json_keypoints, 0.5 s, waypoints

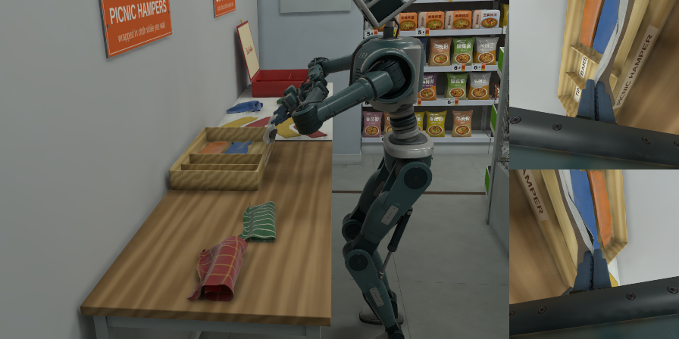R 454 -112 168, 81 2 -59, 59 1 81, 2. L 451 44 169, 81 0 -58, -58 -1 -81, 2. Base. Camera 261 2065 706, 13 -93 -34, -99 -12 -4
{"right": {"points": [357.0, -114.2, 239.0, 447.5, -111.6, 159.5, 460.5, -111.5, 177.4]}, "left": {"points": [353.0, 43.8, 239.2, 444.2, 43.4, 160.4, 457.1, 43.7, 178.5]}, "base": [0.0, 0.0, 0.000]}

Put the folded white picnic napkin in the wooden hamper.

{"right": {"points": [448.8, -162.4, 238.7, 529.5, -162.8, 149.3, 543.4, -163.2, 164.2]}, "left": {"points": [449.4, -5.8, 238.5, 531.3, -9.1, 150.2, 544.7, -9.3, 165.0]}, "base": [0.0, 0.1, 0.000]}
